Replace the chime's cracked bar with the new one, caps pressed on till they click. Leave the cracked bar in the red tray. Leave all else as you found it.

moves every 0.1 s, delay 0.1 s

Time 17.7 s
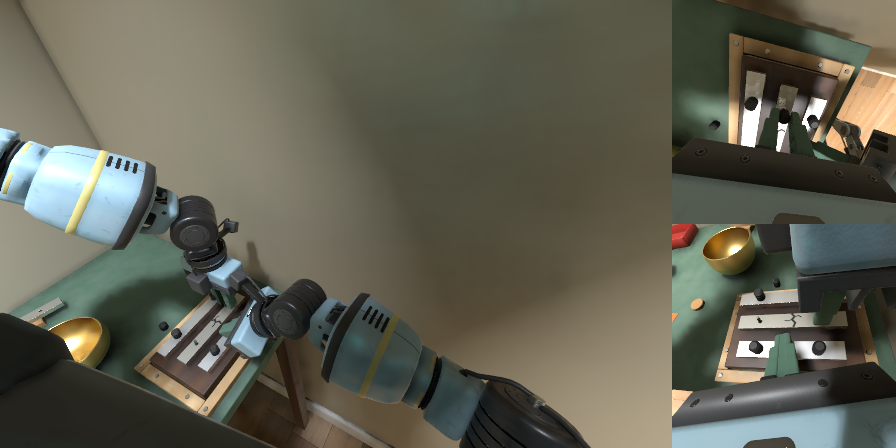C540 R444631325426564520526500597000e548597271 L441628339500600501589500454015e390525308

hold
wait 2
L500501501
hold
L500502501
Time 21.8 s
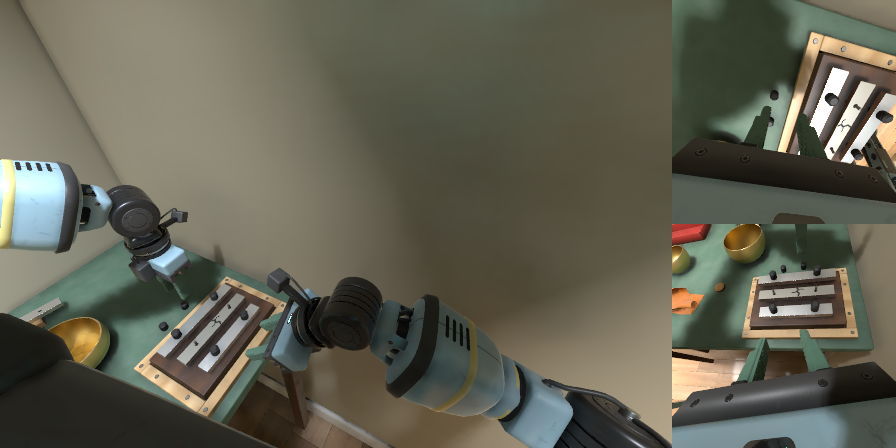C540 R465619314428566519526500597044e572598268 L418624342500600501589500455036e372530292

L538497474
L537503474499500500500
L534506476
L522513484
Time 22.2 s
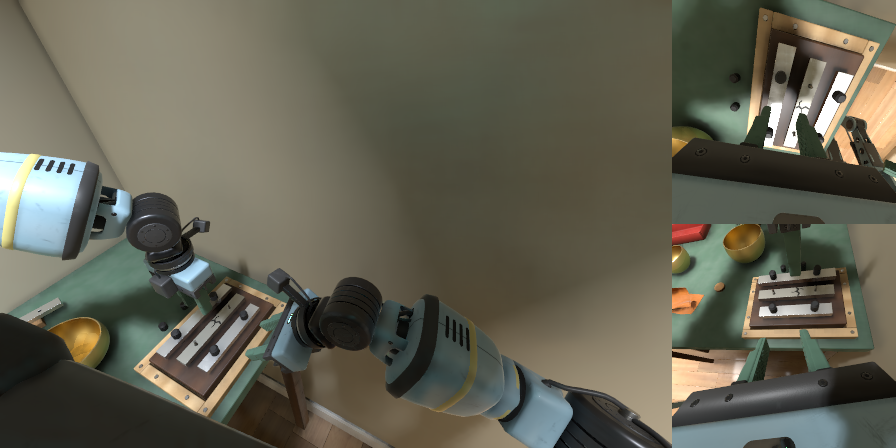C540 R465619314428566519526500597044e572598268 L432624332499600500589501455036e377526297

L510518492
L503518498
L501515500
L500513500
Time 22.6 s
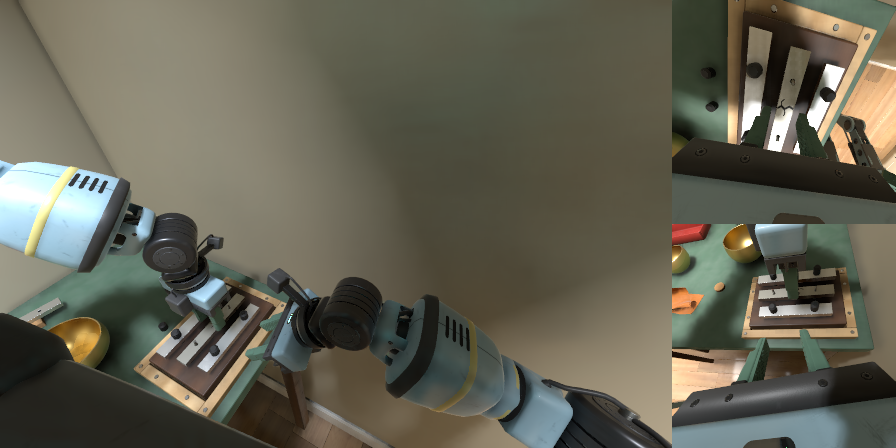C540 R465619313428567519526500597044e572598268 L436632328500600500589500455036e384527303

L499511500
L500506500
hold
hold
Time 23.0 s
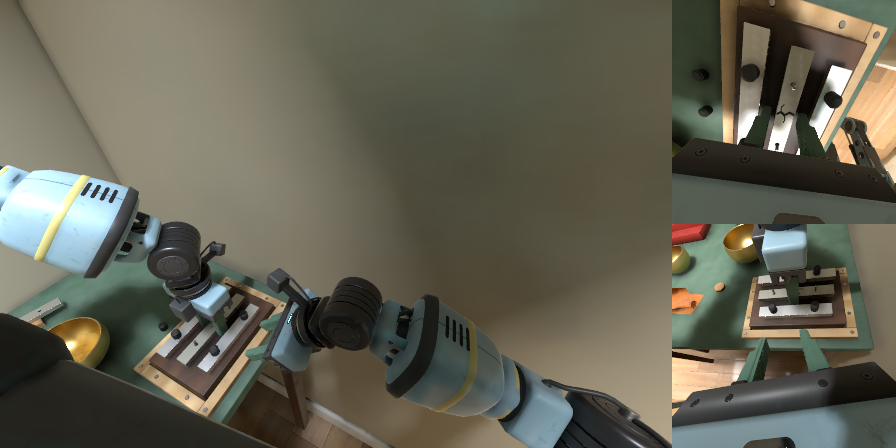C540 R465619313428566519526500597044e572598268 L436635328500600500589500454036e384528304

L499500500500500500464
hold
hold
hold
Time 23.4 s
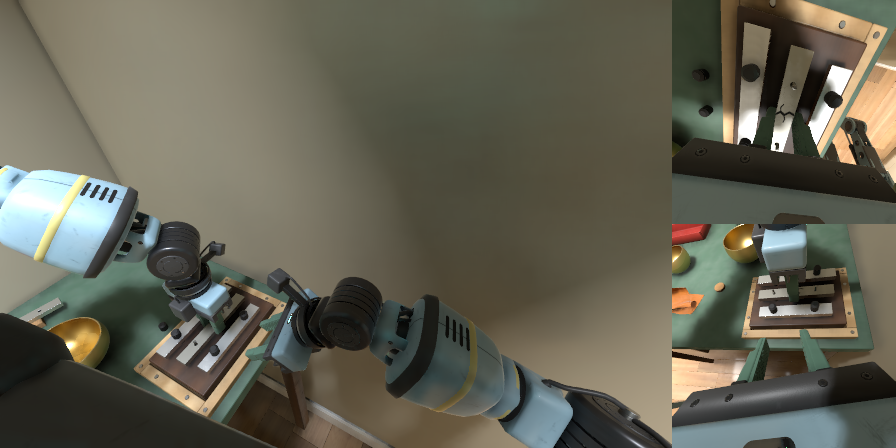C540 R465619313428566519526500597044e572598268 L436635328500600500589500454023e384528304

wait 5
L500500499
hold
hold
hold
L500493500
L500486500
L498477499
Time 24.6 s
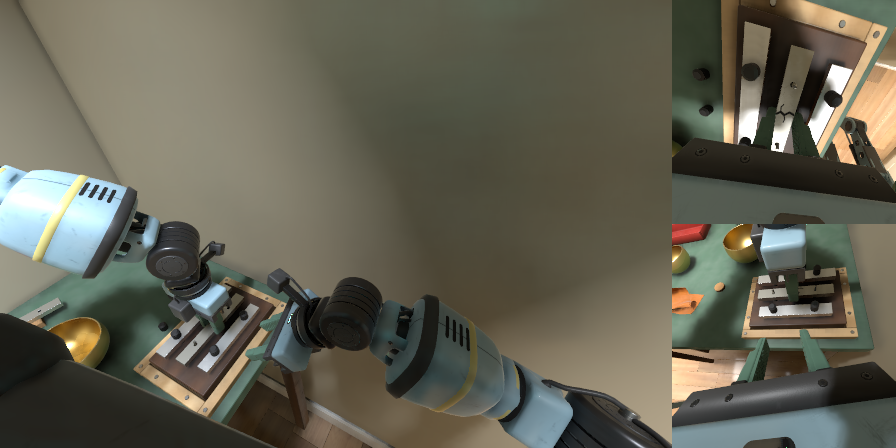C540 R465619313428566519526500597044e572598268 L436634328500600500589500454023e384528304

L493473497e482496481
R500500500 L483479493
L473489487
L470494486e463531459
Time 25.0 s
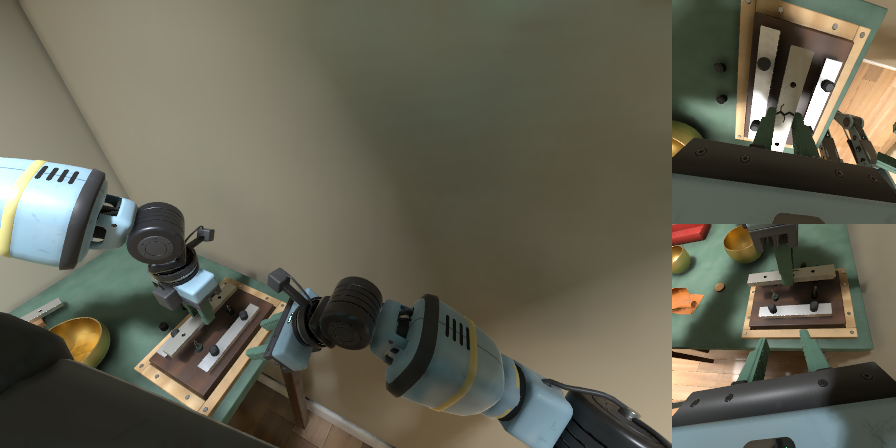C540 R465619314428566519526500597044e572598269 L432624327500600500589500455023e376527295

Re501497503 L475496488e470533464
Re502498504 L482499491e483518476
L485501492e492501483
Re499499500 L486497494e498482488
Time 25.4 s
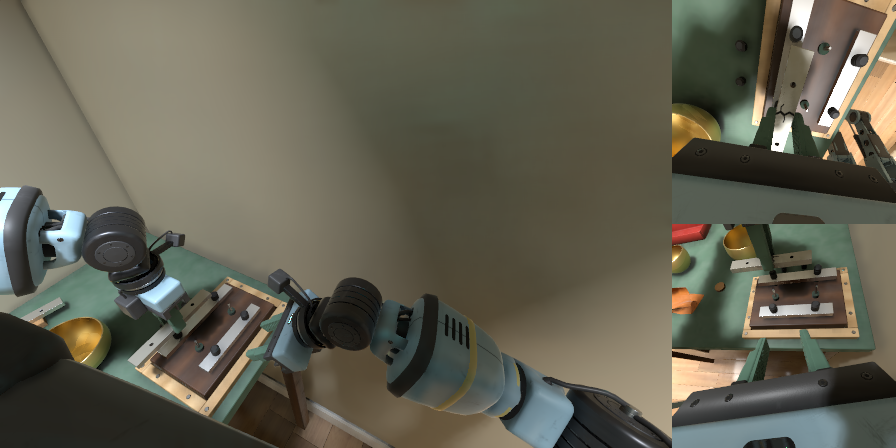C540 R465619313428567519526500597044e573598269 L421623321500600499589500455023e364538281

L484499492
L484502491
L475498489
L462500483
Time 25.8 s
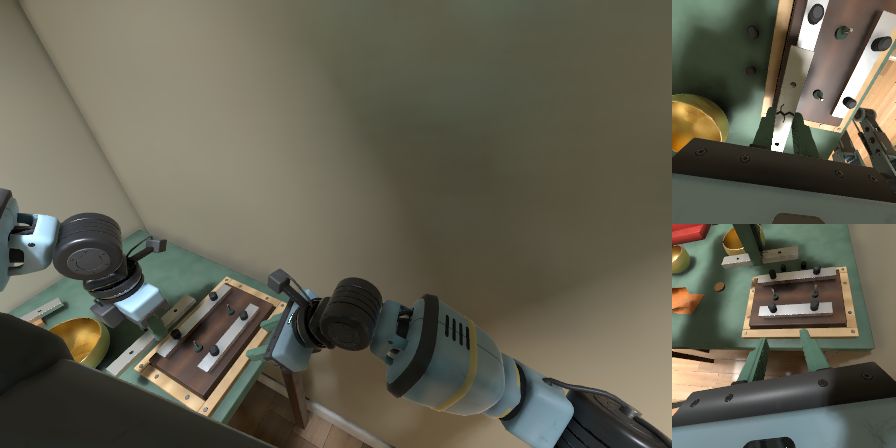C540 R465619314428566519526500597044e572598269 L413623318500600500589500455023e364524275

L453499479
L450499477
L450500477
L450501477
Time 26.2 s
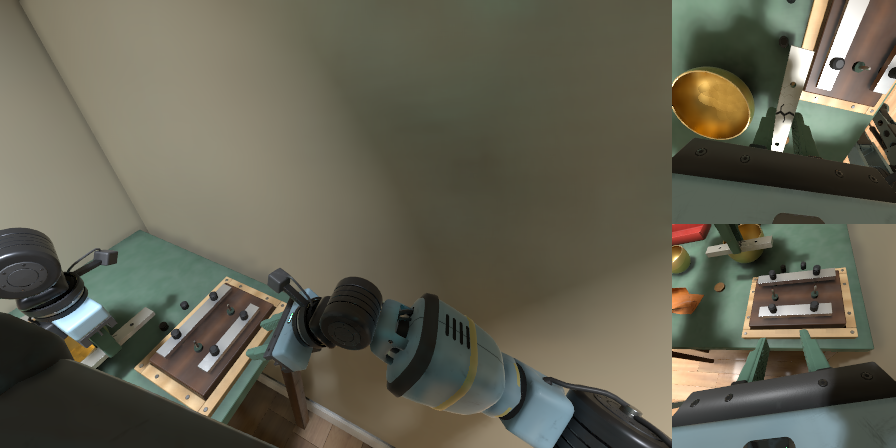C540 R465619314428566519526500597044e572598269 L393622309500600500589500455023e367508264

L450500477
L450499477
L450500477
L451500477
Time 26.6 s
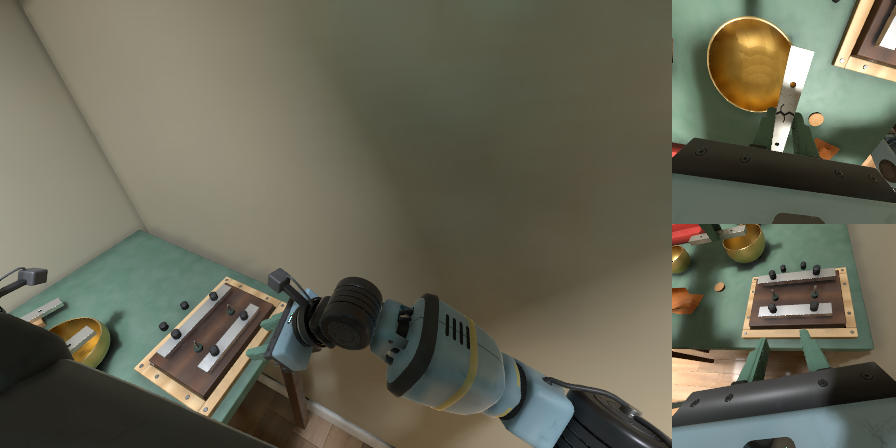C540 R465619314428566519526500597044e572598269 L370622298500600500589500455023e367505253

L450500478
L450500478
L450500478
L451499477
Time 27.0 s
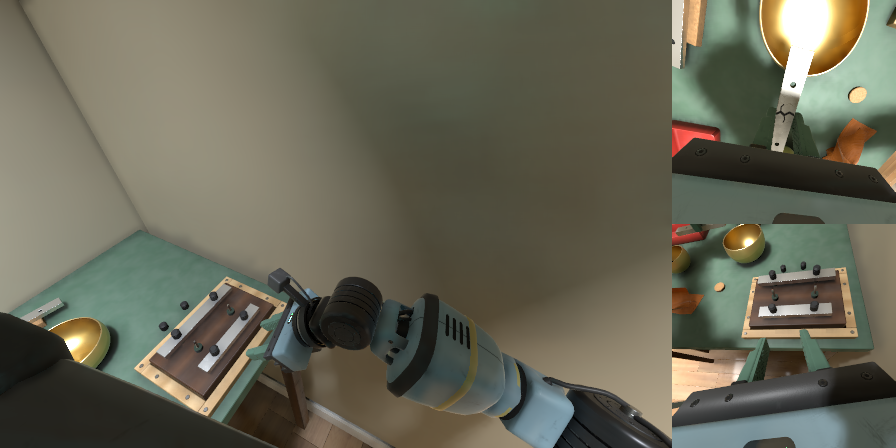C540 R465619314428566519526500597044e572598269 L348622288500600500590500455023e364508242

L451499478
L450500478
L450500478
L450499478
